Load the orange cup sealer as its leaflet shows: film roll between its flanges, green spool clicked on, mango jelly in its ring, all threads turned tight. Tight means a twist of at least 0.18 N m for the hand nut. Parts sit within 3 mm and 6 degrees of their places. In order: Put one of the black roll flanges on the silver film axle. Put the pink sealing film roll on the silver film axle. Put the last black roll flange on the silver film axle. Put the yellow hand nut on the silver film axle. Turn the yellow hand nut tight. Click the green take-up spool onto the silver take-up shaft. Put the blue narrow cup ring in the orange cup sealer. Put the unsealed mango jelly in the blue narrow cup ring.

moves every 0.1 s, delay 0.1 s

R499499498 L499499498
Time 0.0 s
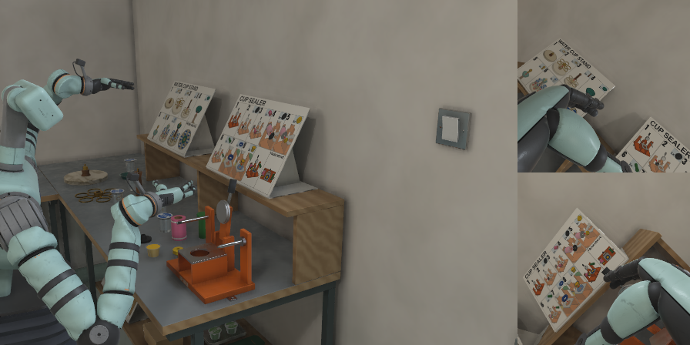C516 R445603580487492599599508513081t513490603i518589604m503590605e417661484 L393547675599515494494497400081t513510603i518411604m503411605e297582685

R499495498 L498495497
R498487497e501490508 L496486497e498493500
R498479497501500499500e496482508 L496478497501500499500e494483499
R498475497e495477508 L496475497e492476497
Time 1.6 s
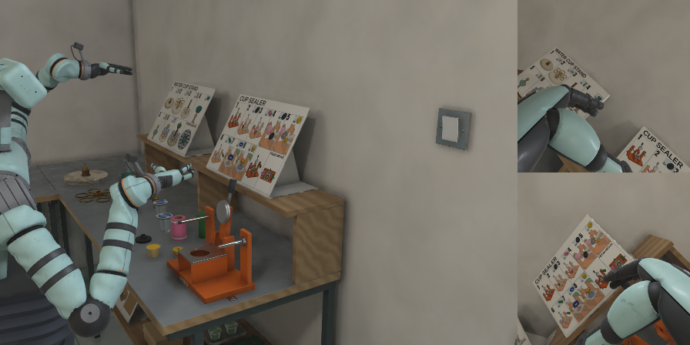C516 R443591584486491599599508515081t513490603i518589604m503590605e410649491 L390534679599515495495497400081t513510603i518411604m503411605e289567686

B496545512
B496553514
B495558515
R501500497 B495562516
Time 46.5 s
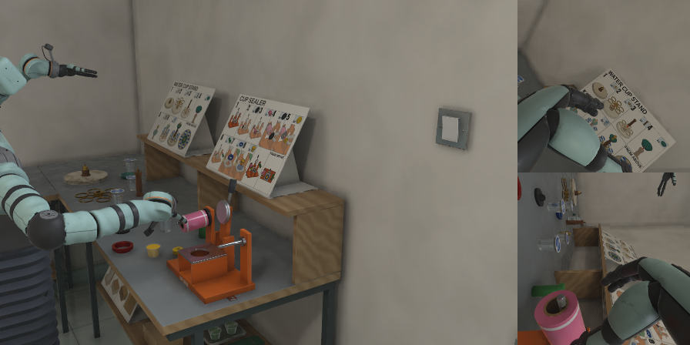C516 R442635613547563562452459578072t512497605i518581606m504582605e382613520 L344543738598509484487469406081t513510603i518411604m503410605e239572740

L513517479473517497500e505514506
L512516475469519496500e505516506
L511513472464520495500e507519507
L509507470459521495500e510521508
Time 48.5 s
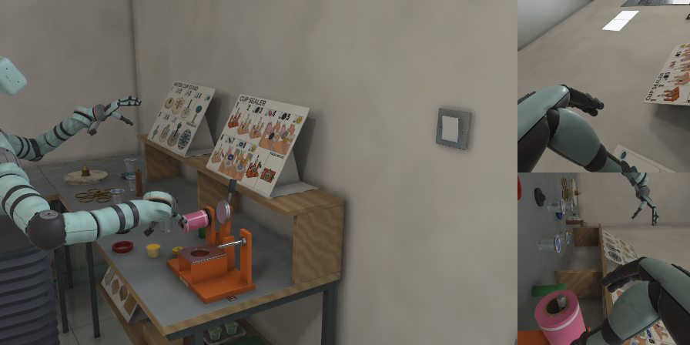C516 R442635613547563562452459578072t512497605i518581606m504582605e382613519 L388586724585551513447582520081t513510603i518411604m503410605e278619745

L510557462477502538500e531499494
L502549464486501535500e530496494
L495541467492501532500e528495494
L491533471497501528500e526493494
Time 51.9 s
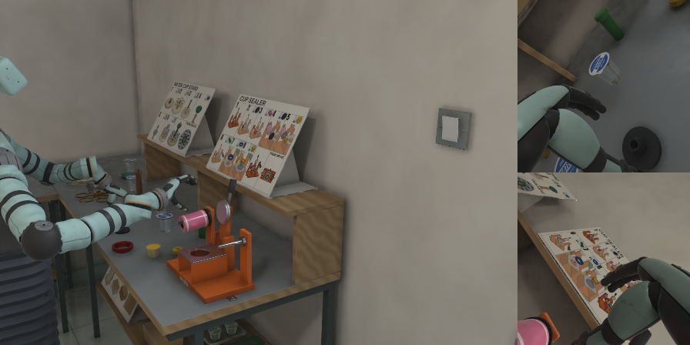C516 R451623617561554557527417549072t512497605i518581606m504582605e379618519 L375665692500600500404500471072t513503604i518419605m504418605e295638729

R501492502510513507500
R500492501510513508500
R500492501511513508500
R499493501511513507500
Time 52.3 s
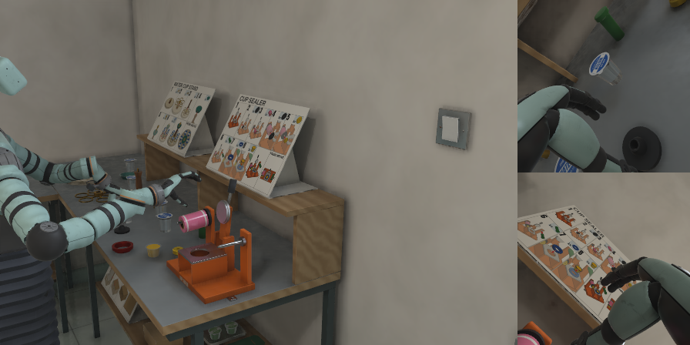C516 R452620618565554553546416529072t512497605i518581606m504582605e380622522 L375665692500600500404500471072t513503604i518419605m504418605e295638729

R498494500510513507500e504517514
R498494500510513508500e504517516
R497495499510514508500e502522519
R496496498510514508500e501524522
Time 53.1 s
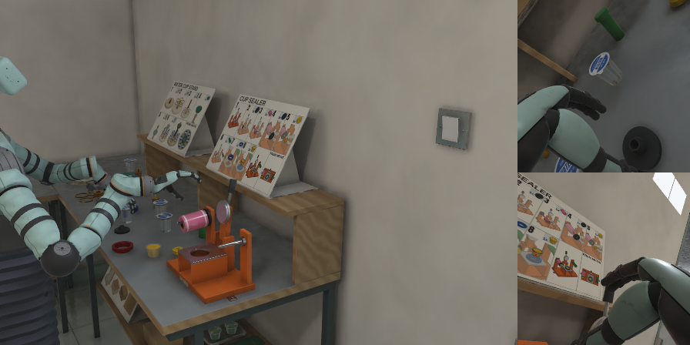C516 R450618616571556543568430480072t512497605i518581606m504582605e379642539 L375665692500600500404500471072t513503604i518419605m504418605e295638729

R492498496510513508500
R492499496510514508500
R492500496510514508500
R491500495510513507500
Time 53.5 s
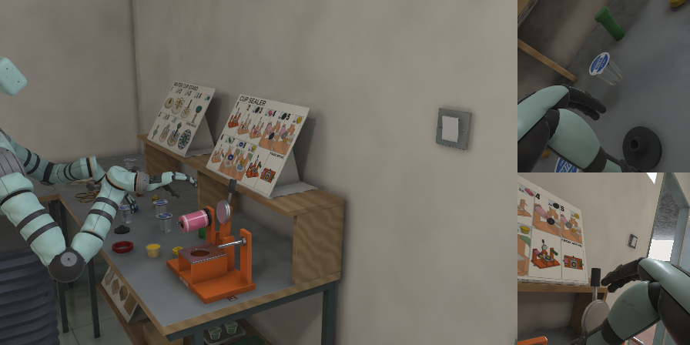C516 R447618614571560537570446453072t512497605i518581606m504582605e376652555 L375665692500600500404500471072t513503604i518419605m504418605e295638729

R490500495510513507500e494513536
R491500494510514508500e494511538
R491501494510514508500e493509541
R491501494510514508500e491507541
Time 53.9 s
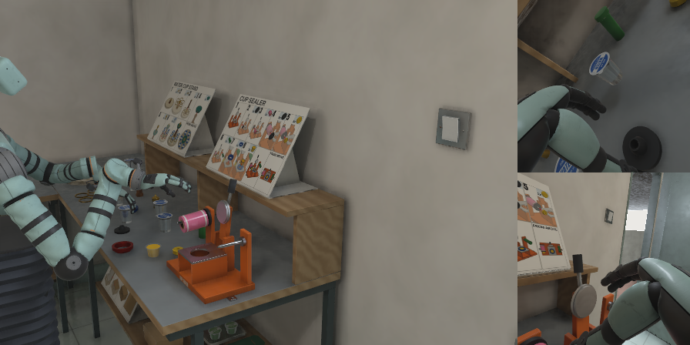C516 R444619612570563534565462435072t512497605i518581606m504582605e372657571 L375665692500600500404500471072t513503604i518419605m504418605e295638729

R491501495510514508500e492503541
R491500495510514508500e492500540
R491501494510513508500e493498539
R491500494510513508500e494496536
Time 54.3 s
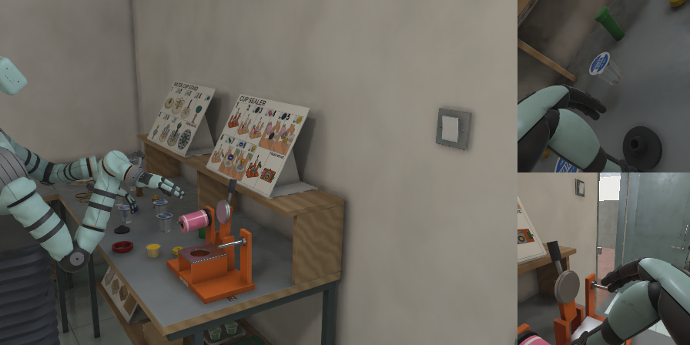C516 R440620609568567530554481418072t512497605i518581606m504582605e368658589 L375665692500600500404500471072t513503604i518419605m504418605e295638729

R492500495510513507500
R494499496508511506500
R495499497505508504500
R497499497503505502500
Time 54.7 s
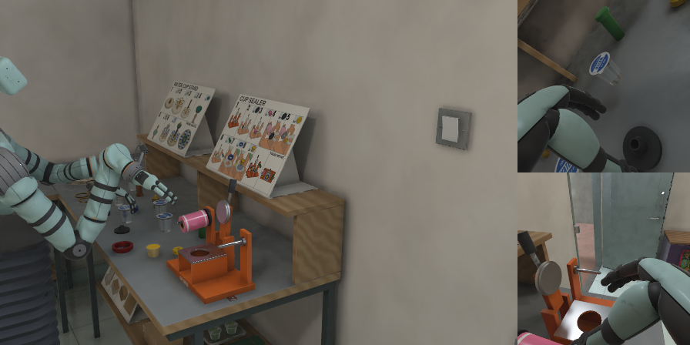C516 R437621607565570528541498409072t512497605i518581606m504582605e365656601 L375665692500600500404500471072t513503604i518419605m504418605e295638729

hold
hold
hold
hold
R499499500
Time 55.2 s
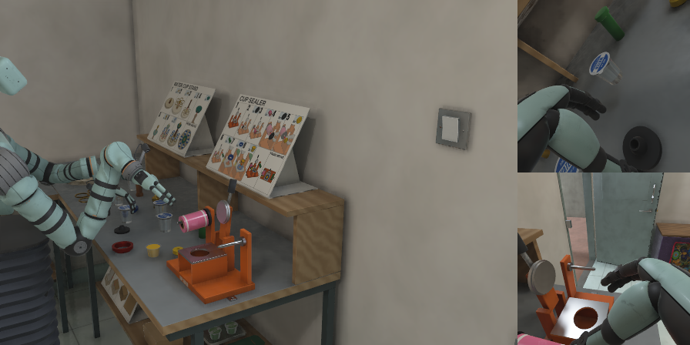C516 R436621607565571527538500408072t512497605i518581606m504582605e365655602 L375665692500600500404500471072t513503604i518419605m504418605e295638729

L499498499
L498497499
hold
hold
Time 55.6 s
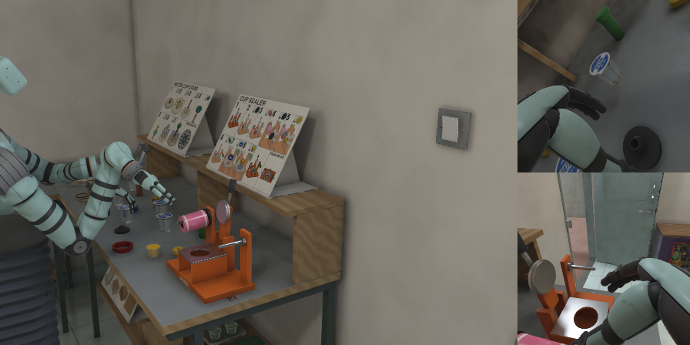C516 R436621607565571527538500408072t512497605i518581606m504582605e365655602 L375664692500600500404500471072t513503604i518419605m504418605e295638730

hold
L500503500
L500508499
L499514499501500499500
L499520499
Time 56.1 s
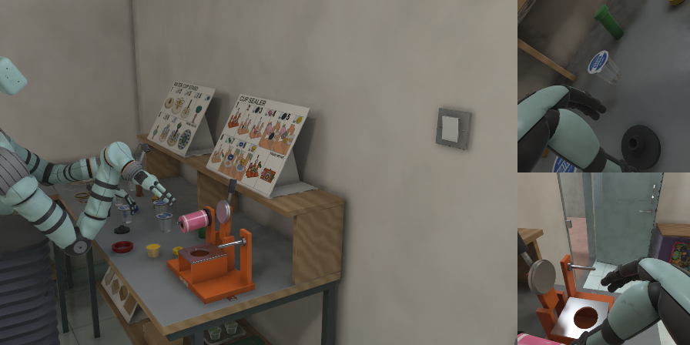C516 R436621607565571527538500408072t512497605i518581606m504582605e365655602 L375667692500600500404500471072t513503604i518419605m504418605e294640729

L500522499
L500522499
L499518499
L499512499
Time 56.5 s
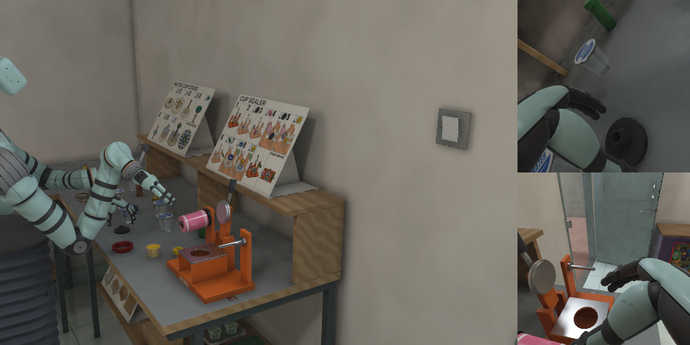C516 R436621607565571527538500408072t512497605i518581606m504582605e365655602 L375678692500600501404500471072t513503604i518419605m504418605e291643727

L499507499
L499504500
hold
hold
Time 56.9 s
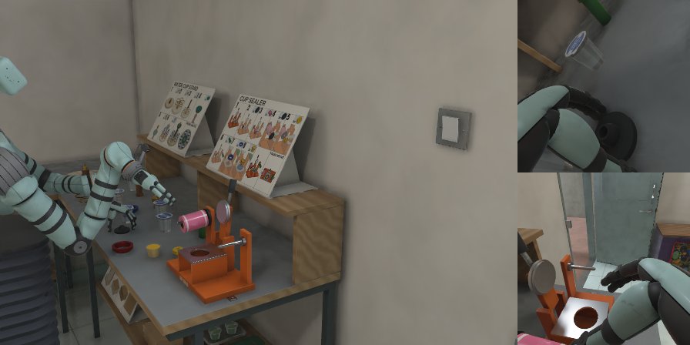C516 R436621607565571527538500408072t512497605i518581606m504582605e365655602 L375681692500600501404501471072t513503604i518419605m504418605e290644726

Lt500497500i500504500m500503500
Lt500495500i500506500m500505500
Lt500495500i500506500m500505500
Lt500495500i500506500m500505500
Lt500495500i500506500m500505500
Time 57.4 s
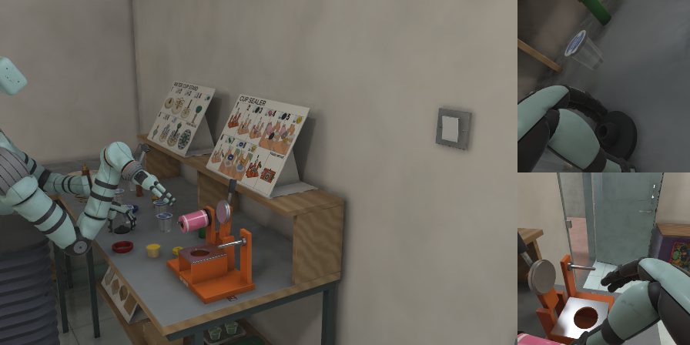C516 R436621607565571527538500408072t512497605i518581606m504582605e365655602 L375681692500600501404501471062t513498604i518425605m504423605e290644726

Lt500495500i500506500m500505500
Lt500495500i500506500m500505500
Lt499500500i500500501m500505500
Lm500505500
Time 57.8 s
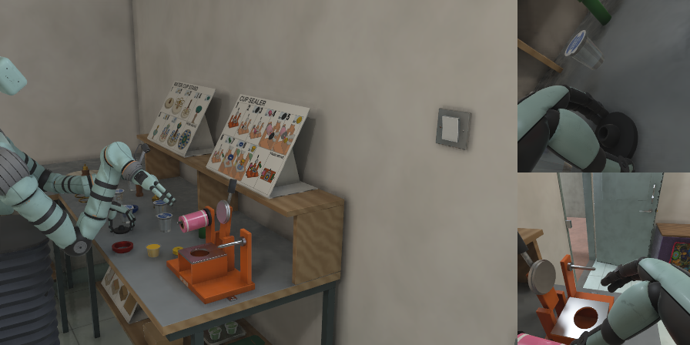C516 R436621607565571527538500408072t512497605i518581606m504582605e365655602 L375681692500600501404501471054t513495604i518429605m504429605e290644726

Lt500496500i500503500m500501500
Lt501487500i500508499m500502500
Lt501479498i500512498m500504499
Lt501478498i499512499m500506499
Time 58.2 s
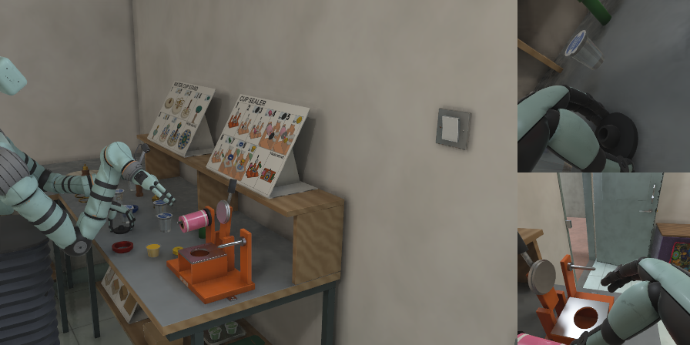C516 R436621607565571527538500408072t512497605i518581606m504582605e365655602 L375681692500600501404501471051t513494604i518430605m504430605e290644726

Lt501478498i499513499m500507499
Li499514499
hold
hold
R500498502501498499500t500498500i500503500m500502500 L499495499
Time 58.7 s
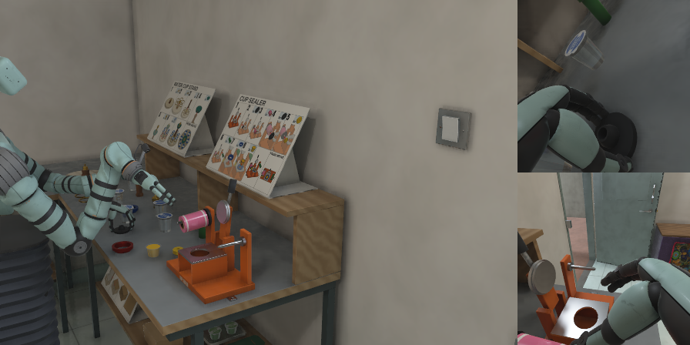C516 R436621607565571527538500408072t512497605i518581606m504582605e365655602 L375681692500600501404501471051t513493605i518430606m503430605e290644726

R502496506502496496500 L499491499
R504495510503493493500 L500483499
R505494515503490491500 L500476497499501499500
R505493518504488490500e503506478 L502472493498502496500
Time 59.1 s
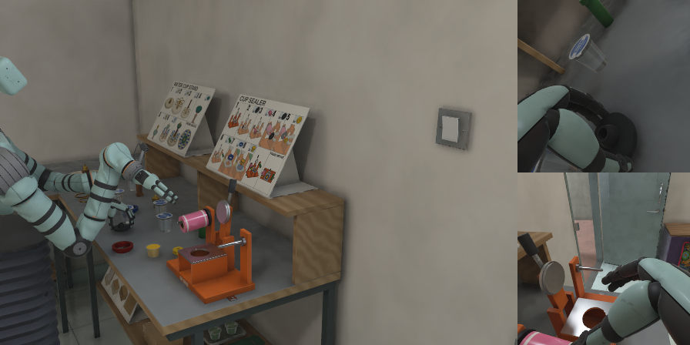C516 R438620611568565535545500411077t512495605i518584606m504584605e365657597 L375676691501600500404501471051t513493605i518430606m503430605e292643727

R503494520505486489500e505506472 L504472489497503492500
R500495521506485490500e503506471 L505474484495505489500
R497496522506485491500e501505474 L506476479494507486500
R494497522506484492500 L506476477495508484500
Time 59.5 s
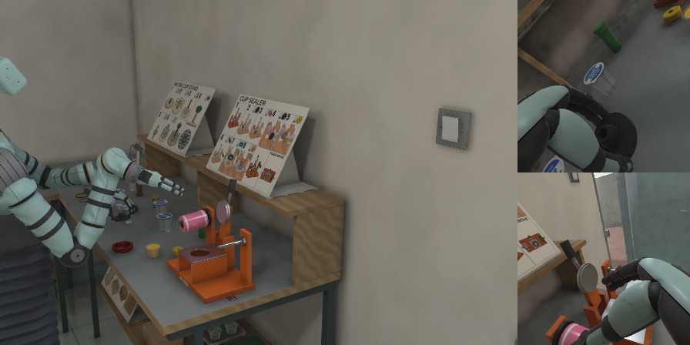C516 R439617622567549555565498424077t512495605i518584606m504584605e367659586 L378663684517598493404515478051t513493605i518430606m503430605e291642727

R491499522506484492500 L504476478495509484500
R489501522506484493500 L503475478495510484500
R487502521506483494500e496503472 L503475479496510484500e496500502
R484503520506483494500e496502470 L502475480497510484500e497499502
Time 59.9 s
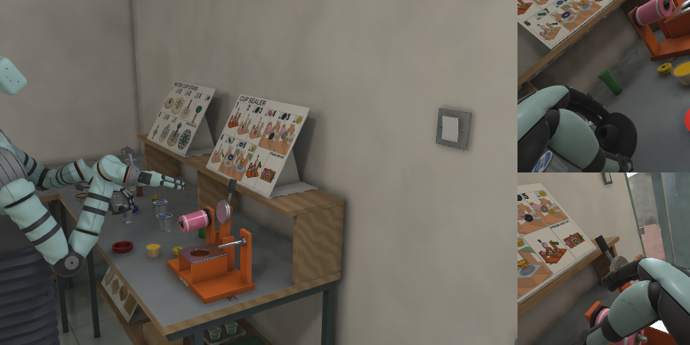C516 R434618633556537574581497441077t512495605i518584606m504584605e365661575 L381652675539591484408538490051t512493605i518430606m503430605e290643727

R483505519506483495500e495502471 L502476480497511484500
R481506519507483496500e494501472 L502477481497511485500
R480507518507483496500e492500473 L502478483498511485500
R479508516507482497500e492500473 L501479484498512485500
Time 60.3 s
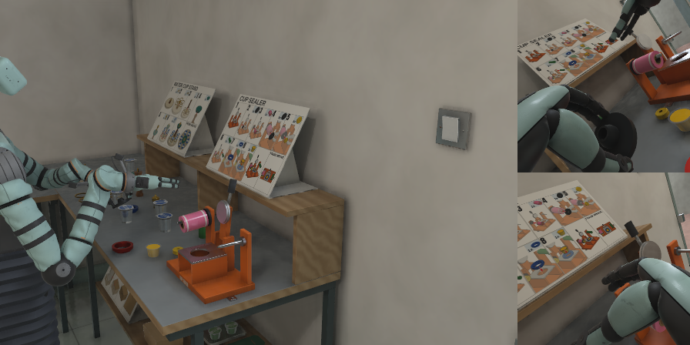C516 R426620641540528587591496460077t512495605i518584606m504584605e363662564 L383643667553581475417556502051t512493605i518430606m503430605e289643728

R478510515507482498500e492499473 L501481485498513485500
R477511513508483498500e492498474 L501482486498513486500
R477511512509484499500e492496474 L501483487498513487500
R477512510509484500500e493495476 L500486488499514487500
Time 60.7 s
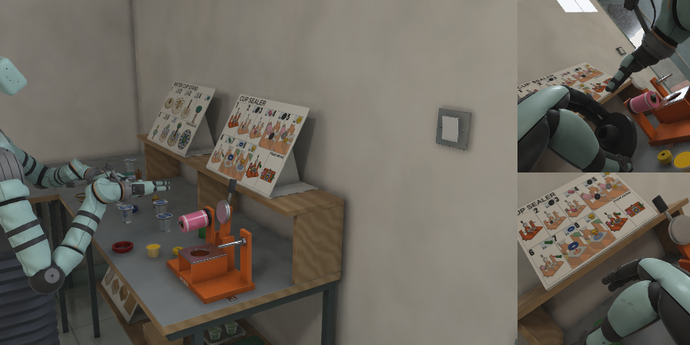C516 R416625647517516597599496484077t512495605i518584606m504584605e359662553 L385635660564567462433572516051t512493605i518430606m503430605e290641730

R477513508509483500500e494494476 L498488489499515487500
R478513506509483500500 L496491491498515489500
R479513503510484501500 L494493492498516490500
R479513500511485502500 L491495493499517491500
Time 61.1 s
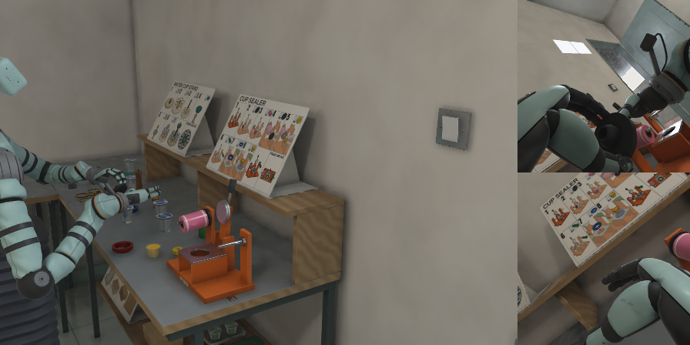C516 R406631651492503600600498508077t512495605i518584606m504584605e357659543 L384630655564555447452583528051t512493605i518430606m503430605e291636733

R479513498511486502500 L489498494500517493500
R480512496511486503500 L487501496501517496500
R481512493512486504500 L485503497501516498500
R482511490512487504500 L488503498501513499500t502479497i499514498m501508498
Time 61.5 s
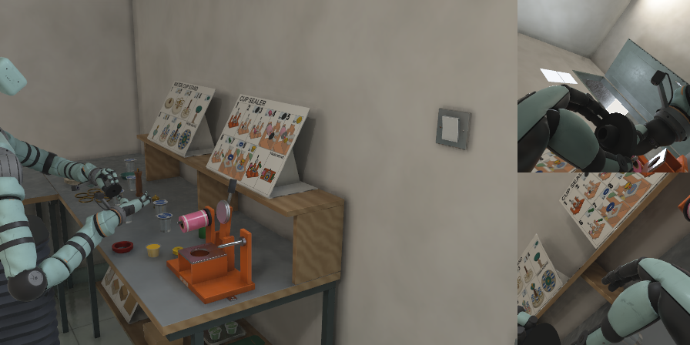C516 R396636649472485595596499528077t512495605i518584606m504584605e358654534 L379630652554550432469587539051t512493605i518430606m503430605e294626738

R483510487513488505500 L492502499501509500500
R485509484513489506500 L495500500
R486507482513490506500
R487504483512491506500
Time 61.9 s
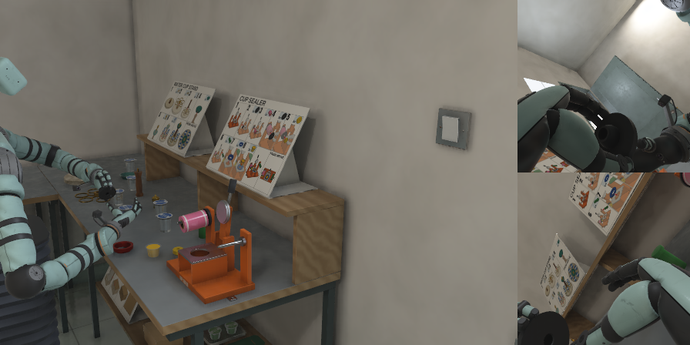C516 R389640642459465584590501544077t512495605i518584606m504584605e359649528 L376631652546550427473587542050t513494604i518431605m504431605e295622740

R488501487511492506500
R488497496508495504500
R489493505505497502500
R491492508
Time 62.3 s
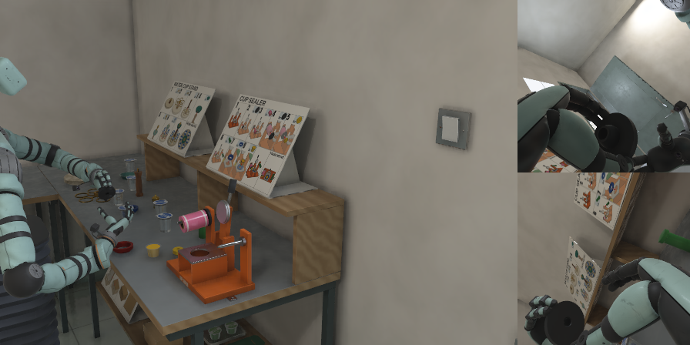C516 R384640638455450574585501552077t512495605i518584606m504584605e359649528 L376631651546550427473587542050t513494604i518431605m504431605e295622740

R494493507
R497496504
hold
hold
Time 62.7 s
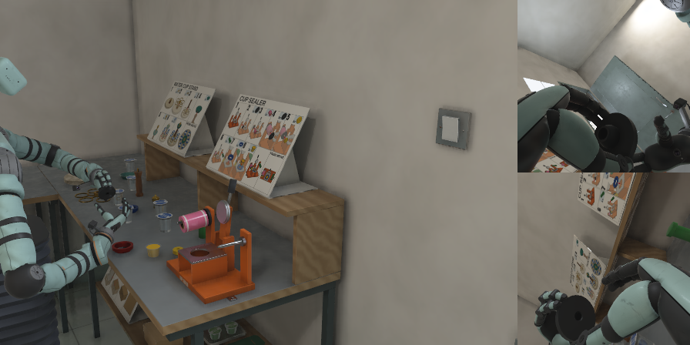C516 R382638641454449573585500553077t512495605i518584606m504584605e359650530 L376631652546550427473587542050t513494604i518431605m504431605e295622740

R498497502
R497496505
R495495508500500499500
R494493510500499499500
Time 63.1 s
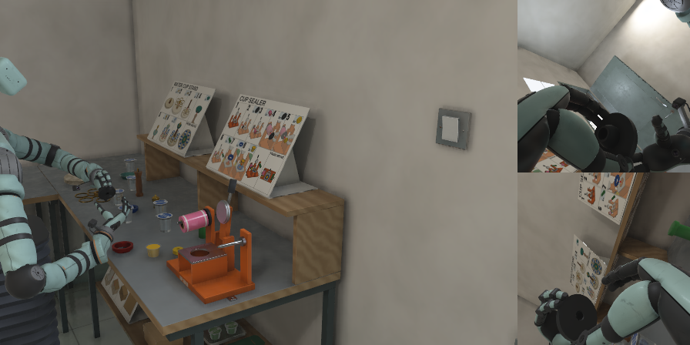C516 R381637643454449573585500553077t512495605i518584606m504584605e359651531 L376631652546550427473587542050t513494604i518431605m504431605e295622740

R493492510
R493492510
R493493509
R494494508
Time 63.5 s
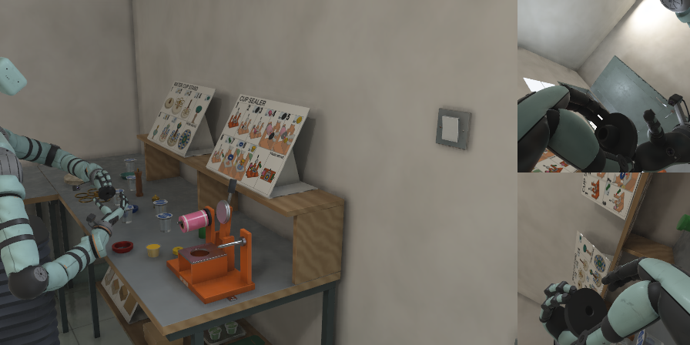C516 R378634648453449572584500554077t512495605i518584606m504584605e359653534 L376631652546550427473587542050t513494604i518431605m504431605e295622740

R496495505
R497496503
hold
hold
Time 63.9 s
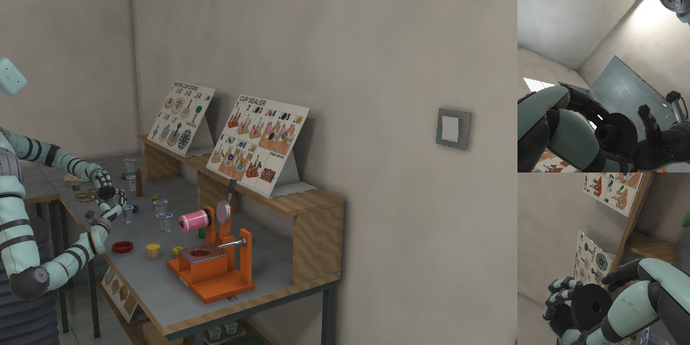C516 R377634649453449572584500554077t512495605i518584606m504584605e358654536 L376631652546550427473587542050t513494604i518431605m504431605e295622740

Rt500502500i500498500m500497500
Rt500504500i500496500m500495500
Ri500496500
Rt500503500i500496500m500495500
Rt500503500i500496500m500495500
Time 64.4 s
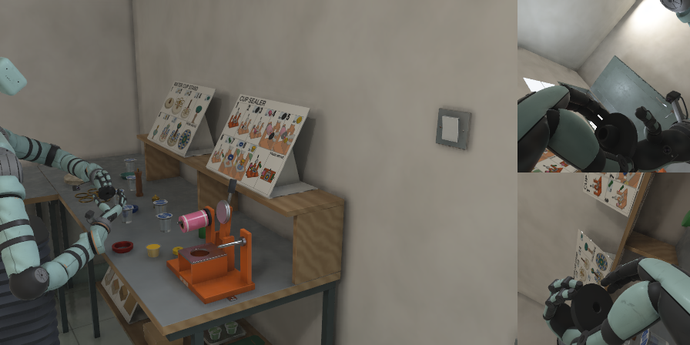C516 R377634649453449573584500554067t512499605i518579606m504578605e359654535 L376631652546550427473587542050t513494604i518431605m504431605e295622740

Rt500503500m499495500
Rt500503500i500497500m499495500
Rt500503500i500497500m500495500
Ri500497500m500495500
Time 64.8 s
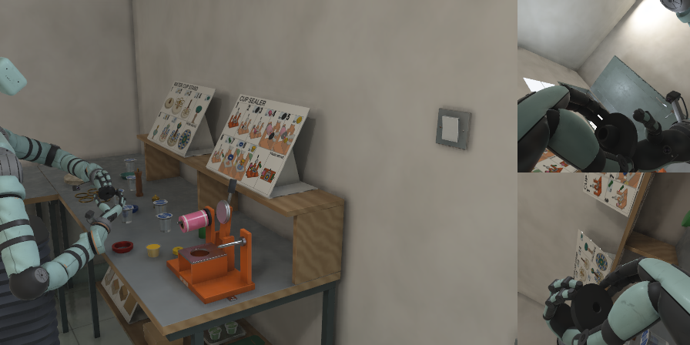C516 R378634649453449573584500554059t512503605i518575606m503573605e359654535 L376631652546550427473587542050t513494604i518431605m504431605e295622740

Rt500503500i500496500m501500500
Rm500501500
Rt500503500i500496500
Ri500501500
Rt500498500
Rt501505500i500496500m500497500
Rt501513499i500490499m500495499
Rt501519498i500487499m500493499
hold
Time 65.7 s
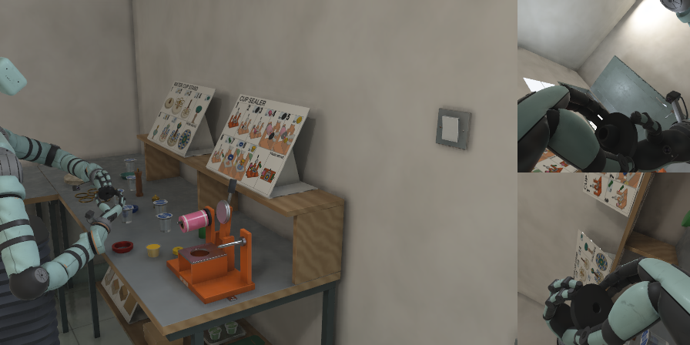C516 R377634649453449573584500554051t513508605i518571605m503571605e359654535 L376631652546550427473587542050t513494604i518431605m504431605e295622740

Rt501519498i499486499m500491499 Lt500479497m500506499
hold
Rt500519498
Lt500484499i500510499m500505499
Lt500495500i500503500m500502500
Lt500501500i500499500m500499500
Lt500501500i500499500m500498500
Lt500501500i500498500m500498500
Lt500501500i500498500m500497500
Lt500505500i500494500m500494500
Lt499507500i500492500m500492500
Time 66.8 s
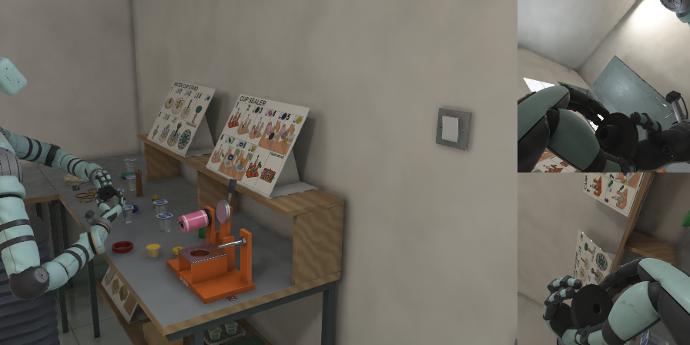C516 R378634649453449573584500554051t513507605i518571605m503570605e359654535 L376631652546550427473587542059t513498604i518427606m503427605e295622740

Lt499504500
Lt499500500
Lt500501500i500497500m500496500
R500499498 L497497502t500503500i500496500m500495500
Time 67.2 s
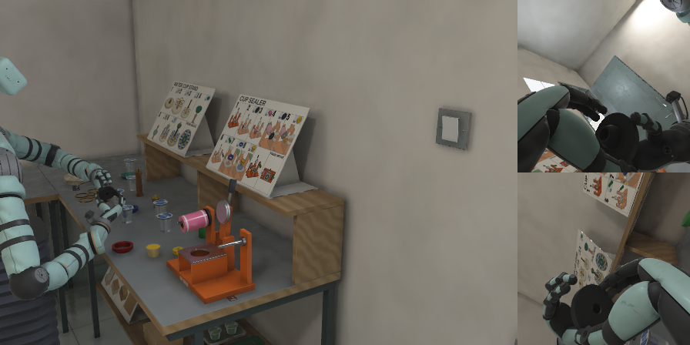C516 R378634649453449573584500554051t512507605i518571605m503570605e359654535 L376631652546550427473587542070t513502604i518420606m503420605e295622740

R501501496 L495495506
R503503494500500499500 L492491512m500498500
R505503492499501497500 L489487517
R506503490498503494500e499496494 L489485522499498501500
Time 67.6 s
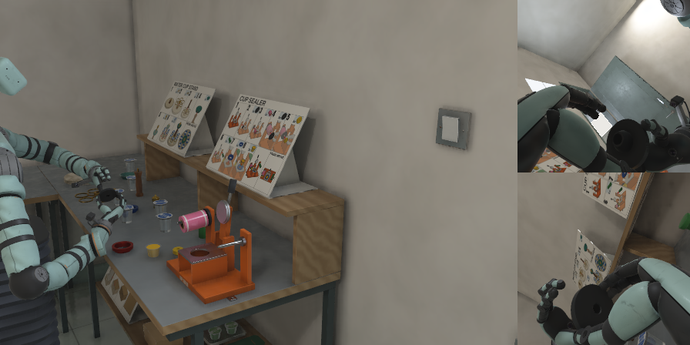C516 R379635646453451573584498554051t512507605i518571605m503570605e360652533 L373628657547550427473586542076t513505604i518417606m503416605e290618743

R507502490497504491500e498496493 L491485526497496503500
R508500491496505488500 L495486528495492505500
R508500491495507486500 L500488528493489507500
R508500491494507484500 L504490528492487508500
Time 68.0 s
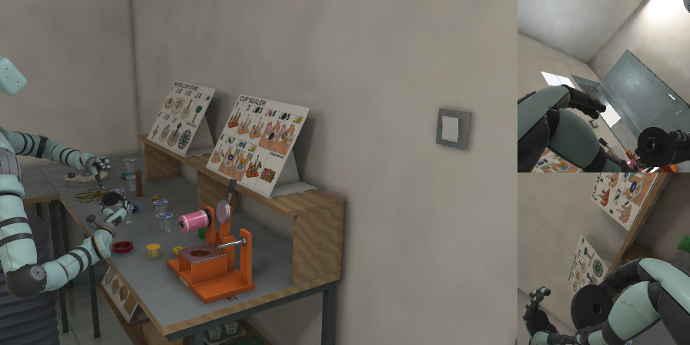C516 R383637642451464580587486547051t512507605i518571605m503570605e359650530 L370622669551549429462587532076t513505604i518417606m503416605e279615746

R508499491494507484500 L505490527492487509500
R508499491495507484500 L505490528492486509500
R508499491495507484500 L505490528492486509500
R508499491495507484500 L505490527492486509500
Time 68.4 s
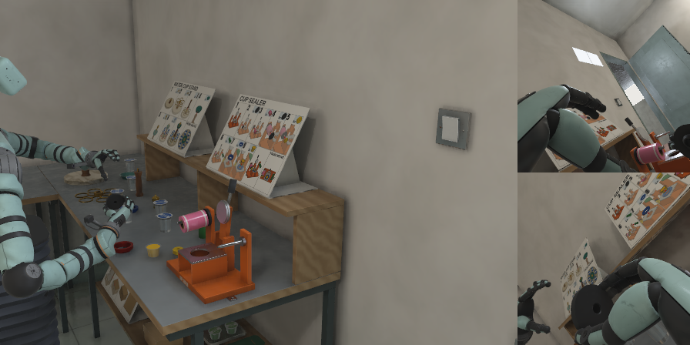C516 R388638638454485588585465539051t512507605i518571605m503570605e359647526 L373618684559548435444582509076t513505604i518417606m503416605e271616747

R508499492495507485500 L505490527492486508500
R508500492495508485500 L504491527492486508500
R507500491495508484500 L503492526492485509500
R507499491494507484500 L501493525492485509500
